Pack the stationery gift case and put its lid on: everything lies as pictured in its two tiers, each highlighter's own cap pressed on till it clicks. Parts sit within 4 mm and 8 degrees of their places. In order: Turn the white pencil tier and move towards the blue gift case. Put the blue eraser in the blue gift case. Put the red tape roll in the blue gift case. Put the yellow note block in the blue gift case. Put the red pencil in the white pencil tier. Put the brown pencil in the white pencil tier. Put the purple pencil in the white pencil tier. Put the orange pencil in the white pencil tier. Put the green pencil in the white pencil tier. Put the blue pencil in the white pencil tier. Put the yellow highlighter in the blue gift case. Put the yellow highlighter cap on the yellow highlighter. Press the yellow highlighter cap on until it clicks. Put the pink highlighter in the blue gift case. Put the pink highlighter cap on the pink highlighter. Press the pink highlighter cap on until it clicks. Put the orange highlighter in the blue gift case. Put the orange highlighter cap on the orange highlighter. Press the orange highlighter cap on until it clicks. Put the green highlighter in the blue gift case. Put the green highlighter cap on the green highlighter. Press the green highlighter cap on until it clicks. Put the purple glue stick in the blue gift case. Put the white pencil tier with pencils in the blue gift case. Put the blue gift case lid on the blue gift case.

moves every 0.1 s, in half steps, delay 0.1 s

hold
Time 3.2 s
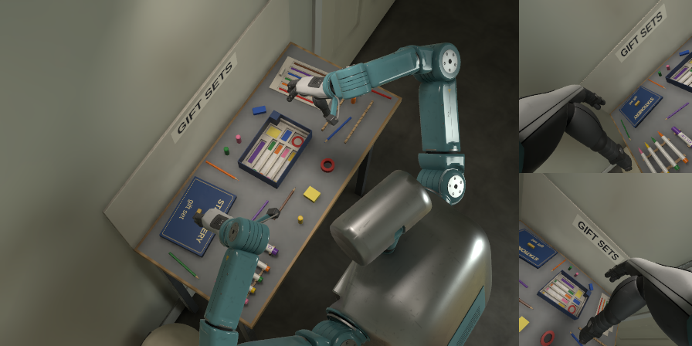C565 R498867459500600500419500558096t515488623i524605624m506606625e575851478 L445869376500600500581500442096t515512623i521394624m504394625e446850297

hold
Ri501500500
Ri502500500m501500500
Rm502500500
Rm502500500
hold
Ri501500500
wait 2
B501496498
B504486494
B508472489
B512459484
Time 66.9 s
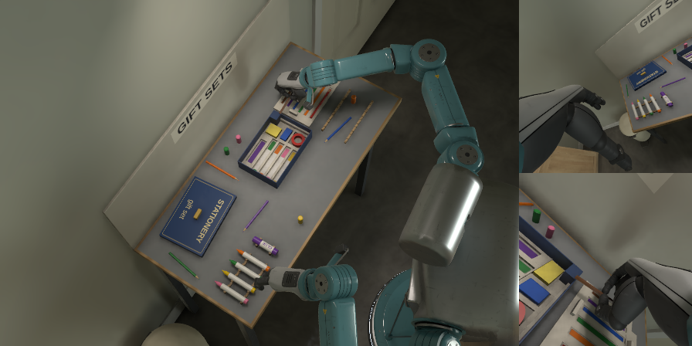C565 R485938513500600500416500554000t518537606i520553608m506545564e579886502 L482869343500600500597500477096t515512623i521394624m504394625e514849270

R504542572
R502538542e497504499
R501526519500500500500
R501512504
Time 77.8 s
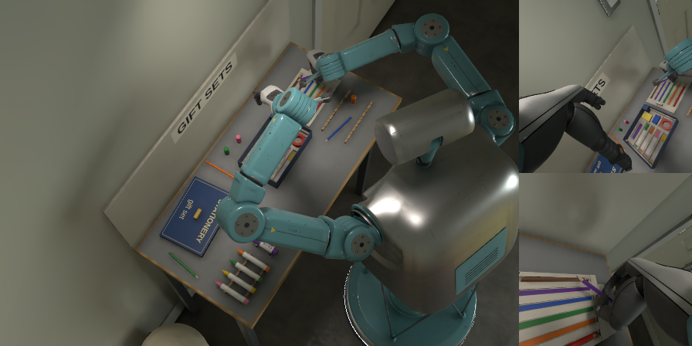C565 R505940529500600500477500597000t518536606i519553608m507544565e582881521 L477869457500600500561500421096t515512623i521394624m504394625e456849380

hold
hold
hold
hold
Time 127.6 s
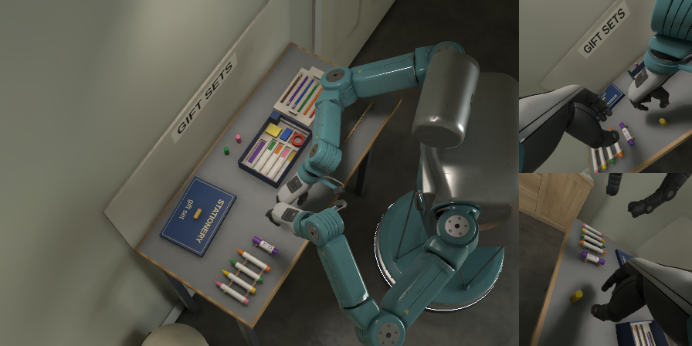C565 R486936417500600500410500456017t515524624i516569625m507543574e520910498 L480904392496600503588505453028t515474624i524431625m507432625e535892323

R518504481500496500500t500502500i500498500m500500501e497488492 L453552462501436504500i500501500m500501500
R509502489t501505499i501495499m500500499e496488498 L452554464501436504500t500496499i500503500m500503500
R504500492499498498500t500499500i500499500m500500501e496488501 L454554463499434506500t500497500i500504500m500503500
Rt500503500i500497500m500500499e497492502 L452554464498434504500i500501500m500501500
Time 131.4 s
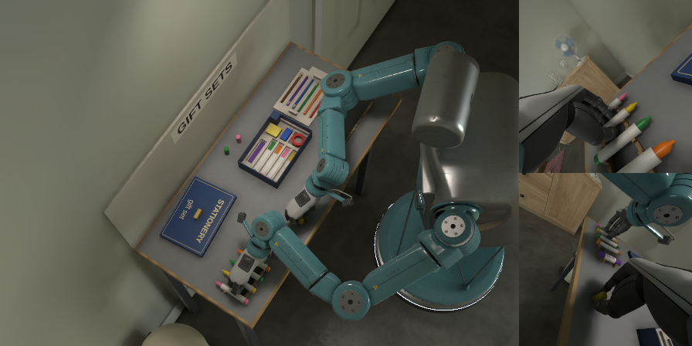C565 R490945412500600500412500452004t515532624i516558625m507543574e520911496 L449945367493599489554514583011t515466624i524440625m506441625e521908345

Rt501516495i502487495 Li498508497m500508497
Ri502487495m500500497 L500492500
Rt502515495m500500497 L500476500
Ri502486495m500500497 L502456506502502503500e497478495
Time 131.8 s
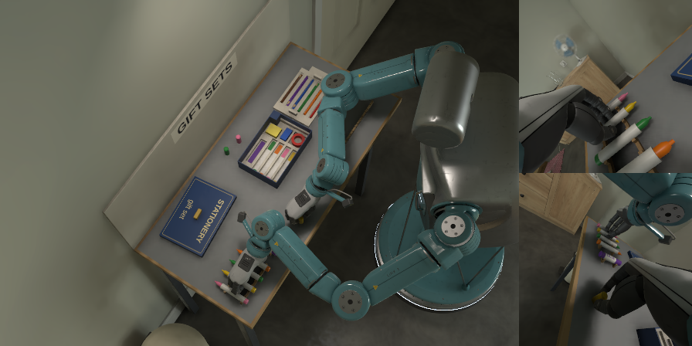C565 R490945412500600500412500452002t515534624i516558625m507544571e520911496 L449944367493599489554514583010t515466624i523441625m507441625e521908345

Rm500500497 L507440517507506510500e500474486
L516440535515512519500
Rm500500497 L525452556525520531500
L529468572535526539500
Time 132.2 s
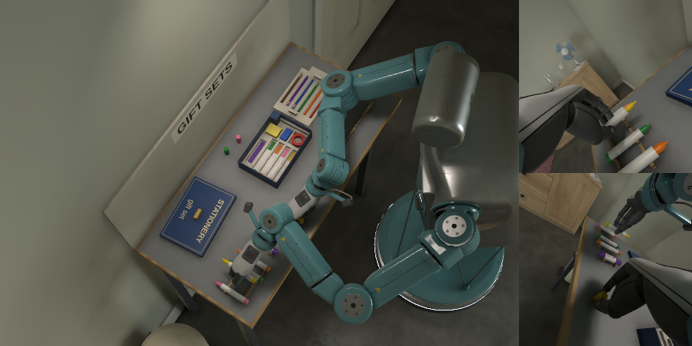C565 R490945412500600500412500452002t515534624i516558625m507544567e520911496 L450933373482598497558513580010t516466624i523441625m507441625e521904342

Rm500500497 L531482575541530540500
R500490500 L530496578543530539500
R500472500 L529504579545530535500e548536463
R497448502m500501498 L529510579548530533500e548536468
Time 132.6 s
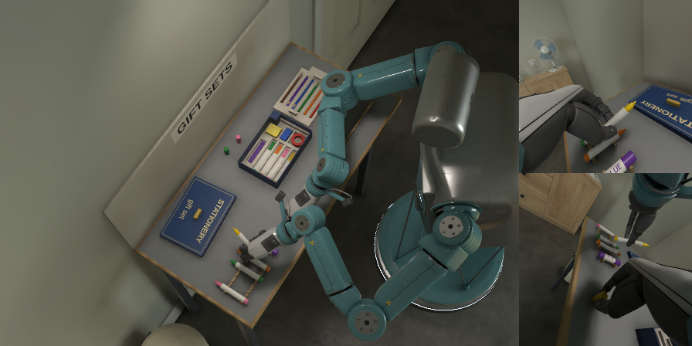C565 R490943412500600500412500453002t515534624i516558625m507544564e520910496 L456929390457585531571510570010t516466624i523441625m507441625e529910334

R487428506496502498500 L529514579550530532500e550540474
R469416518491502494500 L528522578550530529500t500486496
R439412535484502491500 L524526575550530524500
R416420551475502488500 L520530566544526519500
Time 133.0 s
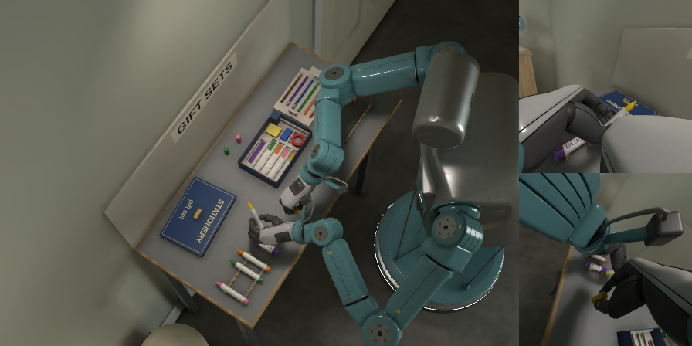C565 R486928415502600496412500453003t515534624i516558625m507545563e518904496 L462931408452557567583504555010t515466624i523441625m507441625e540919329

R402438558471502486500 L517530554536520514500
R405458556472502487500 L512528536526514509500
R418474547476502489500 L505520518513508506500
R443486533483502492500 L502512506
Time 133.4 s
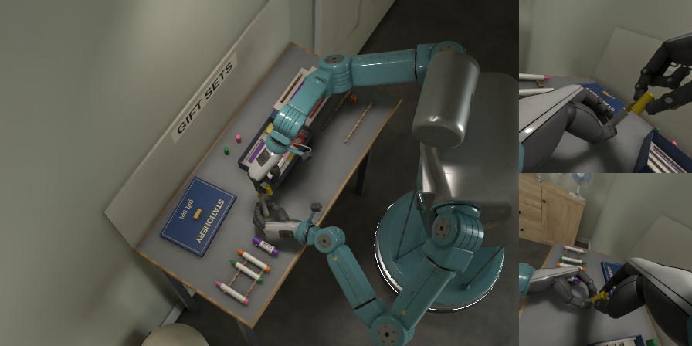C565 R465915426513596475411500455003t515534624i516558625m507545563e517900505 L465937419458535584590501544010t515466624i523441625m507441625e548930331

R466494520489502495500
R485498510
hold
hold
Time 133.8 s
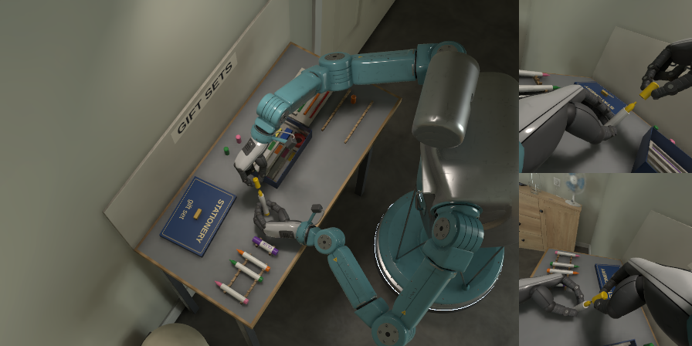C565 R460914429515594470411500455003t515534624i516558625m507545563e517899505 L465937419458535584590501544010t515466624i523441625m507441625e548931331

hold
R499510498498502501500 L498502501
R498520497495502503500 L497506502
R499522496e504514509 L498506501
R502520496 L500506500t501485495i500507498
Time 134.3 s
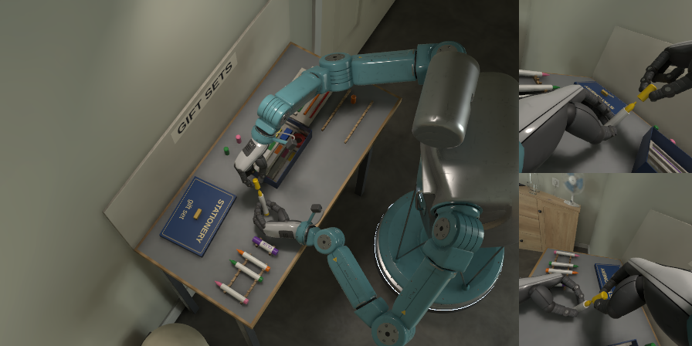C565 R460916429514594468410498456003t515534624i516558625m507545563e518901506 L465938420458535584590501544010t515466624i523441625m507441625e548931331

R504520495
R503524493
R503522493
R504520492
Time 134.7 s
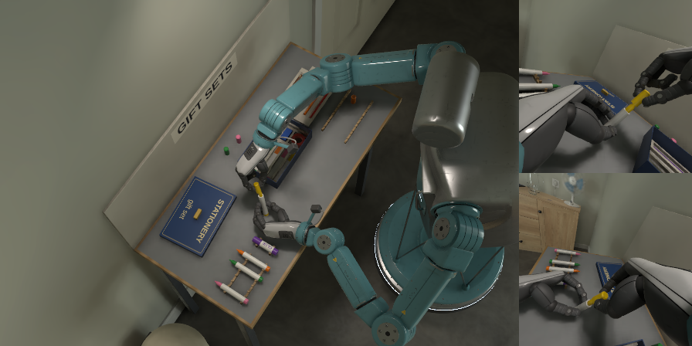C565 R460921427513594468410498456002t515534624i516558625m507545563e518904507 L465939420458535584590501544010t515466624i524441625m507441625e548931331

R503516493
R502512496
hold
hold
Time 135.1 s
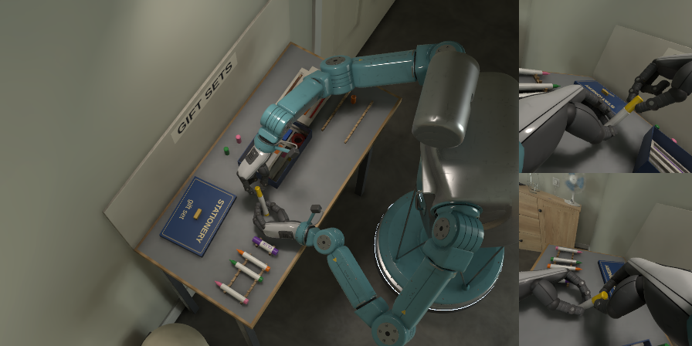C565 R461924426513594468410497456002t515534624i516558625m507545563e519906506 L465939420458535584590501544010t515466624i525441625m507441625e548931331

Rt503514496 L500498500
hold
hold
Rt501507498i501493498
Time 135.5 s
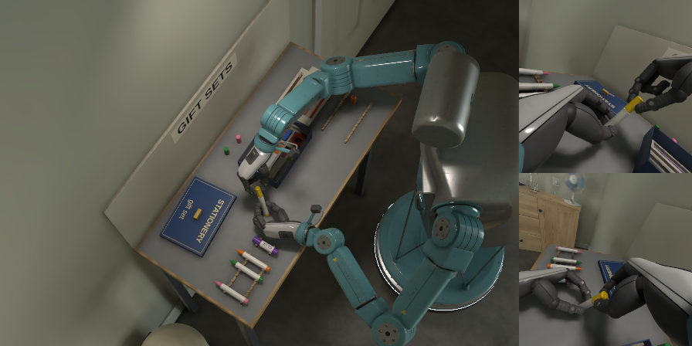C565 R461924426513594468410497456003t516534624i516558625m507545563e519906506 L465939420458535584590501544010t515466624i525441625m507441625e548931331

R499502498t499500500i500501500
Rt499499500
Rt500499500i500502500
Rt500498500i500502500
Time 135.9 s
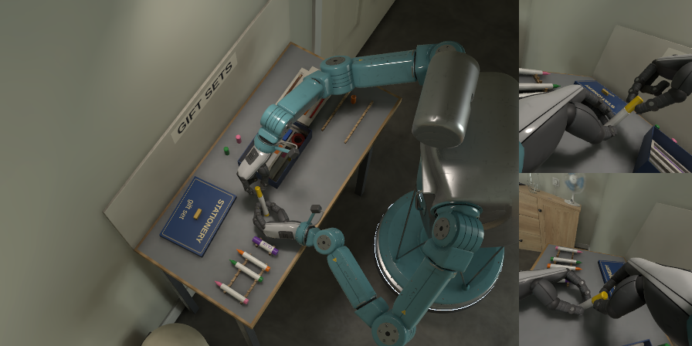C565 R461924426513594468410498456005t515532624i516559625m507545563e519906506 L465939420458535584590501544010t515466624i525441625m507441625e548931331

Rt500498500i499503500
R500500500t500497500
Rt500497499
Rt500499500i500501500
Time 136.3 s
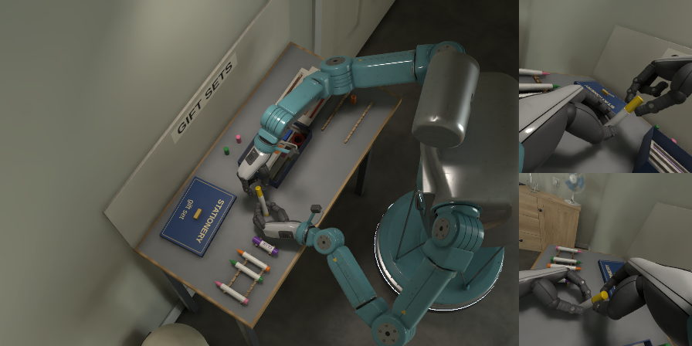C565 R461924426513594468410498456009t515529624i515562625m507545563e519906506 L465938420458535584590501544010t515466624i525441625m507441625e548931331

Ri500502500m500500502
R499496503i500503500m500499507
R498488504m500500506
R497478507m500500503
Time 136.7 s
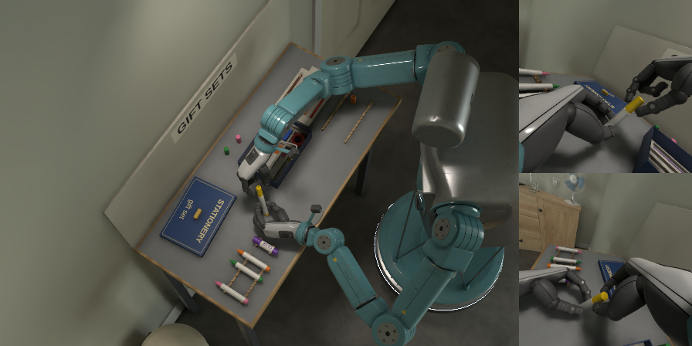C565 R461924426513594468410498456011t515528624i515564625m507544565e519906506 L465938420458535584590501544010t515466624i525441625m507441625e548931331

R496474508m499498504 Lt502485495i498507498m499508496
R493476507m499499505
R489482502502500499500
R485488496
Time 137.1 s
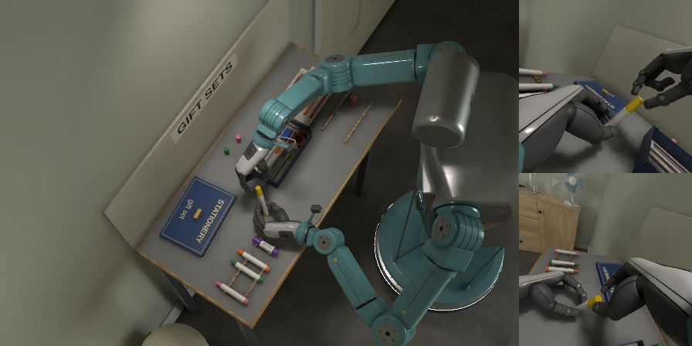C565 R460919428513594468410498456011t515528624i515565625m506542571e518903506 L465938420458535584590501544010t515466624i524441626m507441625e548931331

R478496488503500498500m500501502
R479504487
R491510489
R499514496500500500500
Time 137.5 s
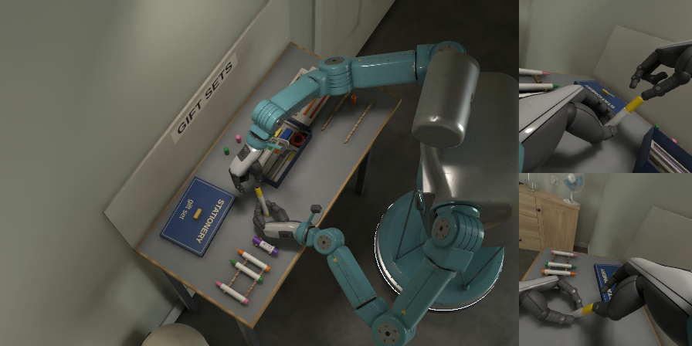C565 R456918426515594469410500456011t515528624i515566625m506543574e517899501 L465939420458535584590501544010t515466624i524441626m506441625e548931331

R502518496
R503522493
R504528492
R506530491t499498501
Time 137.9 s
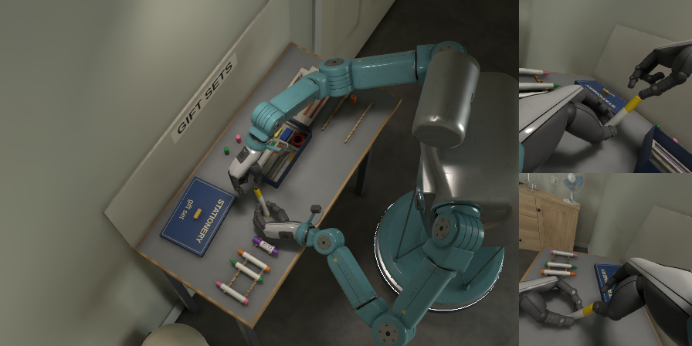C565 R456919425514594469410499456010t516530624i515566625m506544574e517900501 L465939419458535584590501544010t515466624i524441626m506441625e548931331

hold
R504524495t499495502
R502514499t498493502
R498502501t498492502
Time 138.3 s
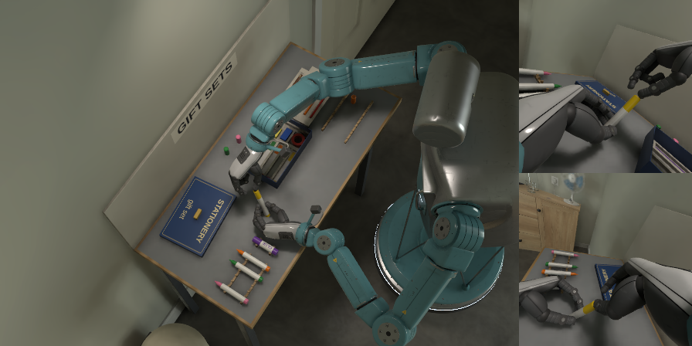C565 R456919425515594469410500456007t516532623i515566625m506544574e517900501 L465939419458535584590501545010t515465624i524440626m506441625e548931331

R498492504t498492502
R497480507 L498496501500500500500
R497472509 L500498500
R496476508t501502500
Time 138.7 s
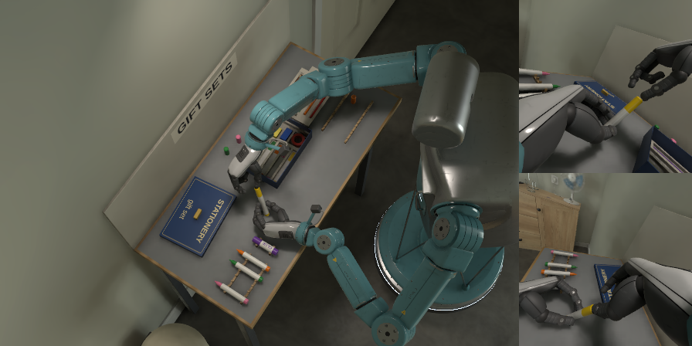C565 R456916426515594470410500456015t514524625i515566625m506544574e517898501 L465938420458535584590501544010t515466624i524441626m506441625e548931331

R498488504t501504499
hold
hold
R500500500
R499500503
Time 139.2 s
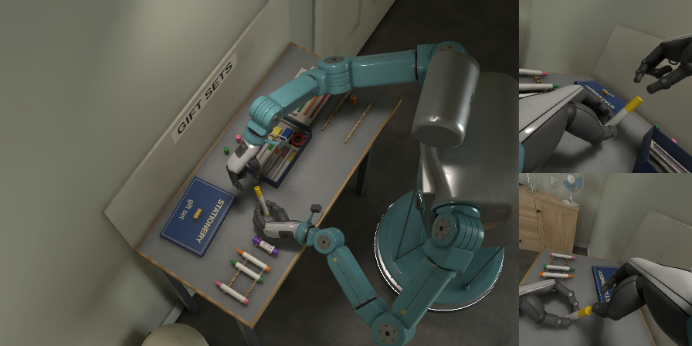C565 R455914427515594470410500456012t515528625i515566625m506544574e517897501 L465938420458535584590501544010t515466624i524441626m506441625e548931331

R499500517
R503500537
R504500560
R505500580e509510568 L500498500
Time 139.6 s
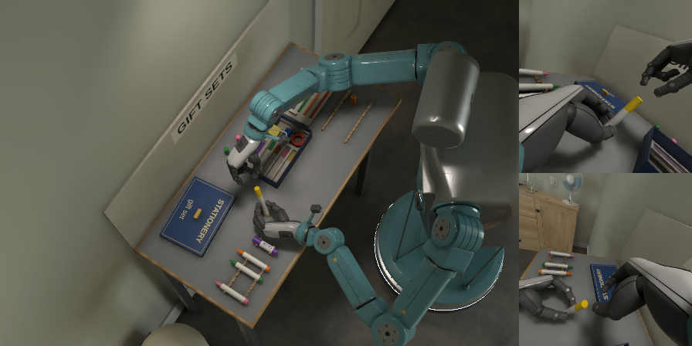C565 R456914434514594470410500456012t515528625i515566625m506544574e517899507 L465938420458535584590501544010t515466624i524441626m506441625e548931331

R505500602 L501486502499502498500t501486495i499508497m499507497e488484493
R506500618 L501470504498504497500e479472490
R508500627 L499466513491514489500
R509500629 L502470521483526482500
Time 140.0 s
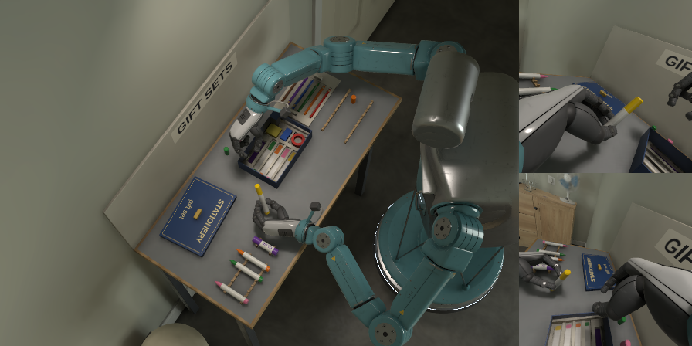C565 R457914458514594469410499456012t515528625i515566625m506544574e522902525 L465934421464539585592498540010t515466624i524441625m506441625e544926330

R508502627 L503476529475536476500
R508500620 L503482534468542473500
R506500599 L504486538463544474500
R505500576 L506488542462546475500
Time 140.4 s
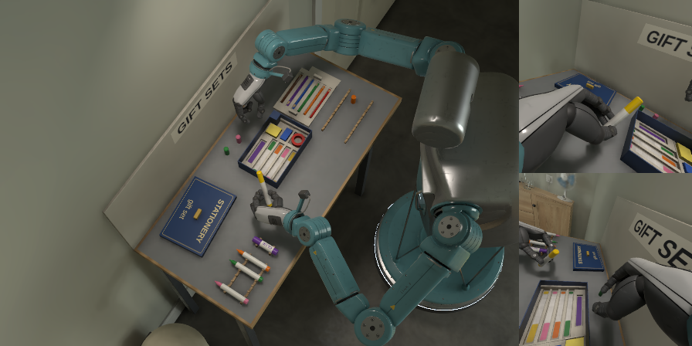C565 R458914481514594469410499456012t515528625i515566625m506544574e528903536 L466931427491558581598489518010t515466624i524441625m506441625e534913329

R502502547 L508490545458548477500
R499500524 L509492547456550481500
R499500510 L510494548455550487500
L510496548455548489500
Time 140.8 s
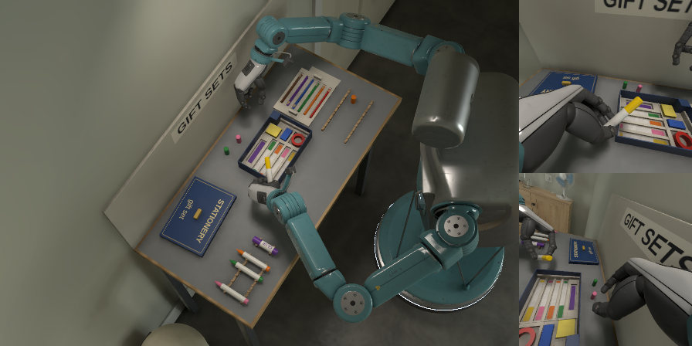C565 R459914490515594469410500456012t515528625i515566625m506544574e531903542 L470930436529580552596474486010t515466624i524441625m506441625e518897346

L510500548453546495500
L510500548454546499500
L513502549455548504500
L513502549454548507500
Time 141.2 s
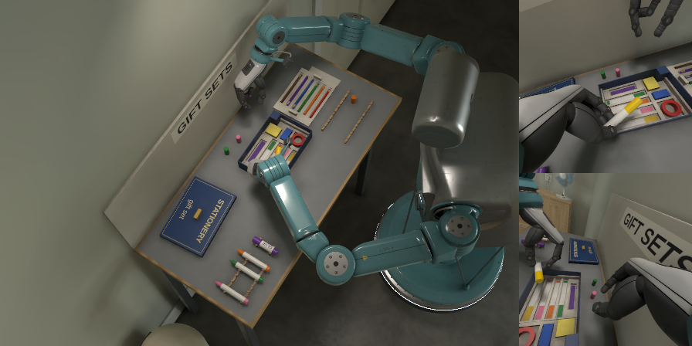C565 R459914490515594469410500456012t515528625i515566625m506544574e531903542 L473930445542590510586464465010t515466624i524441625m506441625e509888368

L515504548456546510500
L515504545459542515500
L512504536468534514500
L509504525476526511500
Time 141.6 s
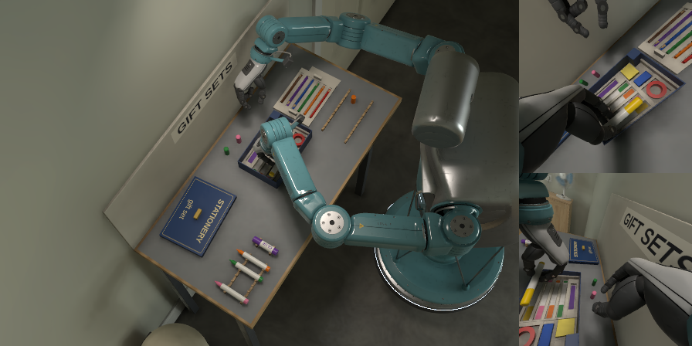C565 R459914490515594469410500456012t515528625i515566625m506544574e531903542 L475931452533591475578459453010t515466624i524441625m506441625e509884384

L506504516486516507500e506486530
L504502509493508504500
hold
hold
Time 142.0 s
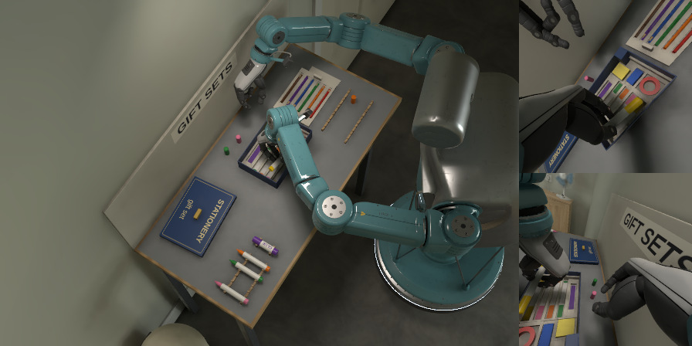C565 R459914490515594469410500456012t515528625i515566625m506544574e531903542 L476932454526589463574457449010t515466624i524441625m506441625e510881392

hold
L499516498
L498534497502500499500
L498540497502502499500
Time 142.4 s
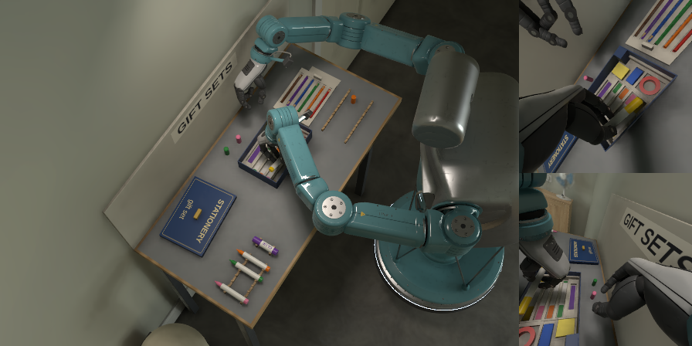C565 R459914490515594469410500456012t515528625i515566625m506544574e531903542 L475935454526589464574457449010t515466624i524441625m506441625e509883392

L499538498503502498500
L499532498
L500526500
L500518500
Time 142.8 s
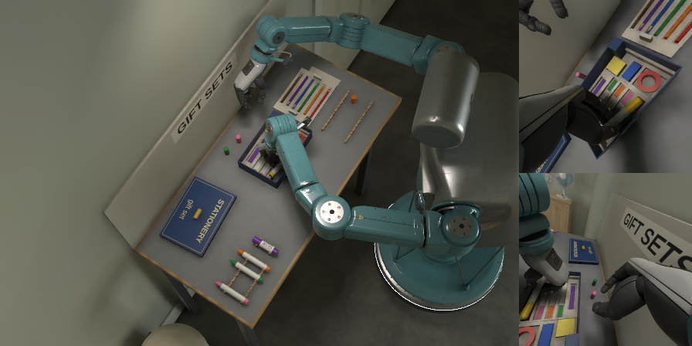C565 R459914490515594469410500456012t515528625i515566625m506544574e531903542 L475942454527590465574457447010t515466624i524441625m506441625e509887391

L500512500i498508497m500506498
hold
L500502500
L500502500
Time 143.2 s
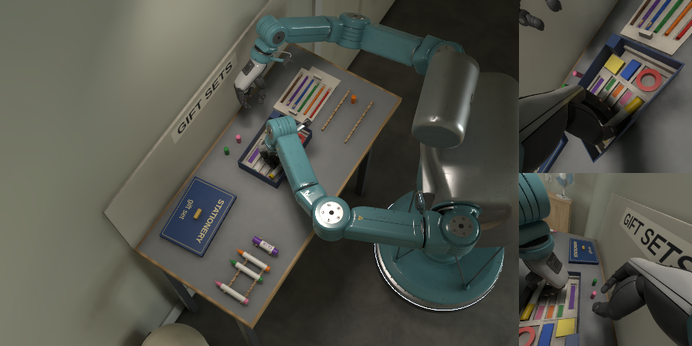C565 R459914490515594469410500456012t515528625i515566625m506544574e531903542 L475943454527590465574457447010t515466624i524442625m506441625e509888391

hold
hold
Rt500499500i500501500 L498502501t501492498i499504499m500503499
L497504502t501500500i500499500m500501500
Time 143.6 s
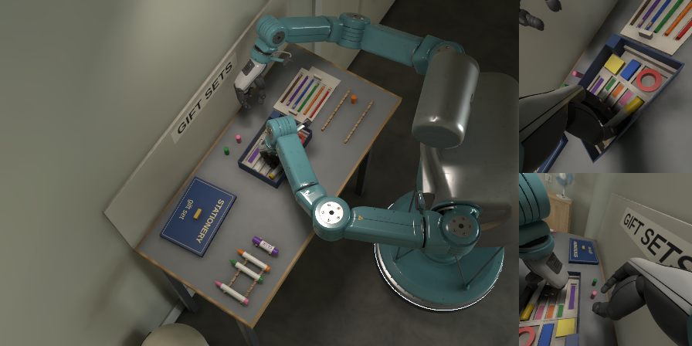C565 R459914490515594469410500456012t515528625i515566625m506544574e531903542 L475943454527590465574457447010t514466624i524442625m506441625e509888391

Lt500501500m500499500
R499502498 L498500501t500501500i500497500m500498500
R494512494504504502500 L497484499t501500500i500496501m500497500
R487524487509510503500 L497466495501498502500t501501500i500495501m500497500
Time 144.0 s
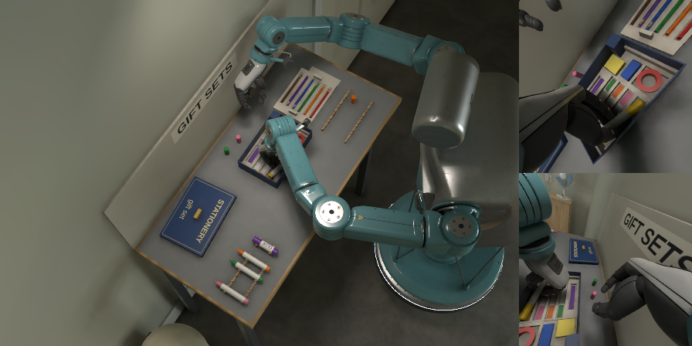C565 R458915489514594470410500457013t515527625i516566625m506544575e531903542 L475943454527590465574457447015t514469625i523440625m506439626e509887392

R476538478516520506500 L494446480502490503500
R468550471523526509500 L488436460503480505500t500501500i500498500m500498500e496462462
R461564463527530508500 L477442429506466506500e498464432
R457570461529534507500 L467454404508454509500e501474408
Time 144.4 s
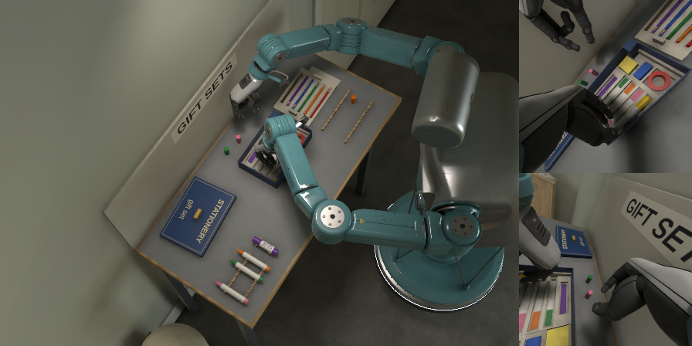C565 R453924485506598481405500470013t515527625i516566625m506544575e529905539 L473932448528591469580461454018t515470625i523437625m506437626e509883387

R461564463526530507500 L462468388509446511500e506486400
R470550469522524504500 L460480382509444513500e511492401
R481530482514516503500 L462490381507444514500e517498407
R490514492508508502500 L464498380504442514500e521502416
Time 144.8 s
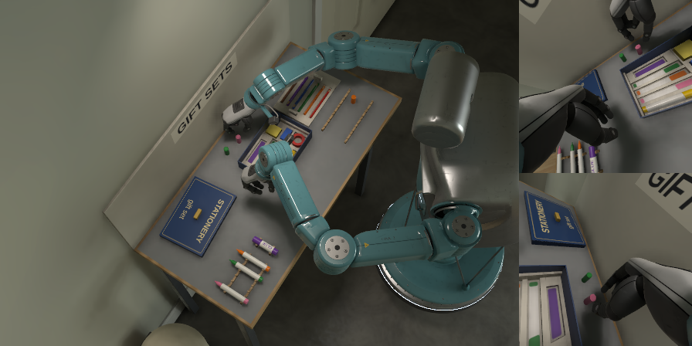C565 R445936479501600498401501490013t515527625i516566625m506544575e524907528 L465926425528595487595471487018t515470625i523437625m506436626e510879367

R496504498 L465504382503442515500e522504428
L463510383503442515500e525506433
L463514383501442516500
L463518383498444516500
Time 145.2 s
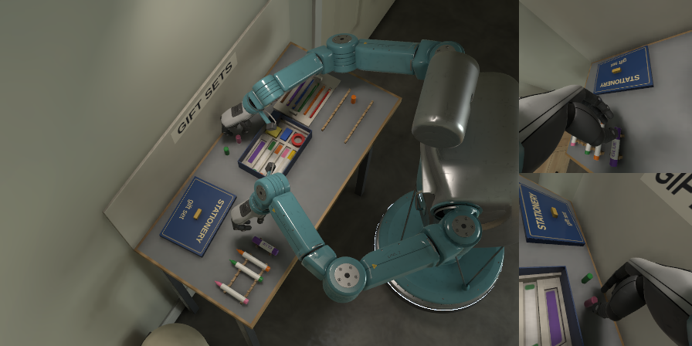C565 R444937478500600500400500492013t515527625i516566625m506544575e523907525 L457927401520598501594481527018t515470625i523437625m506436626e515880350

R501502502 L464522385496444515500
L464524387494444516500
L465528393493446514500e511510481
L469532398492448513500e504510492
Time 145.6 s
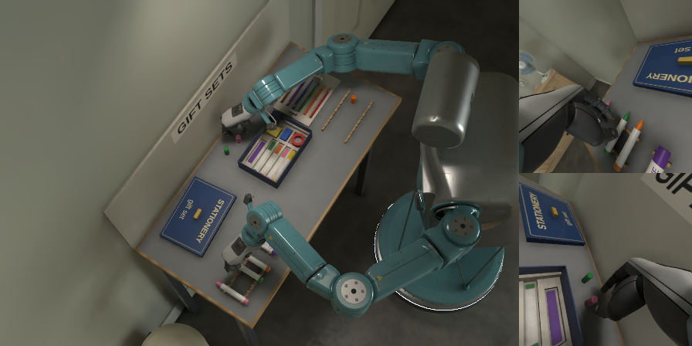C565 R445937478500600500400500492013t515527625i516566625m506544575e524907526 L448933374506600503574493567018t515470625i523437625m506436626e519883341

L474530417493458512500e502512496
L481528438496470508500
L488522464496482505500
L494516487497492502500
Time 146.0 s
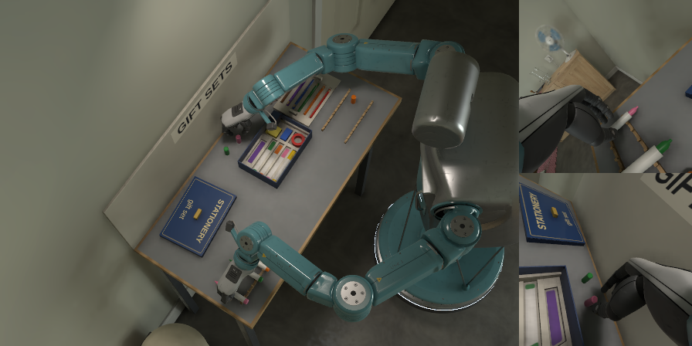C565 R445937478500600500400500492013t515527625i516566625m506544575e524907526 L443938360500600501556499583018t515470625i523437625m506436626e520885341

L498506497
L500500500500500500500
L500500500
hold
hold
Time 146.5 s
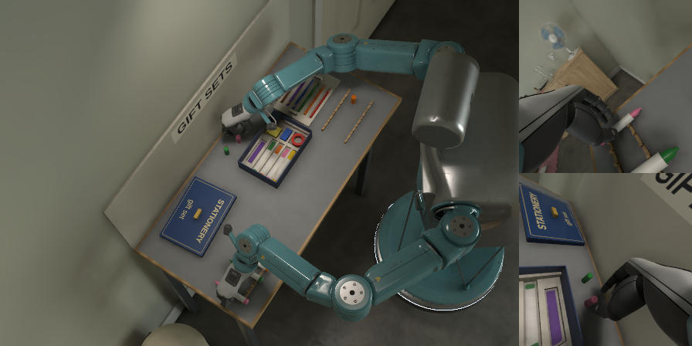C565 R445937478500600500400500492013t515527625i516566625m506544575e524907526 L443940359500600500555500584018t515470625i523437625m506436626e519886341

R499510498 L501508502t500501500i500498500m500499500
R501520497 L503516501
R501526497 L503520501
R500524500 L504518499
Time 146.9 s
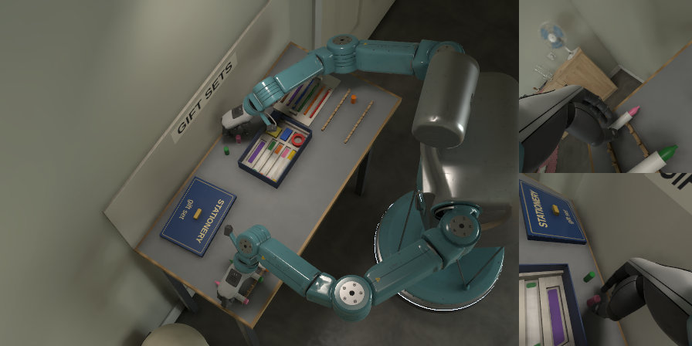C565 R445940478500600500400500492013t515527625i516566625m506544575e524908525 L443942359500600500555500584020t515471625i523435625m506436626e519888341

R500522500 L503516501
R500518500 L500512500
R500512500 L500508500
R500508500 L500506500
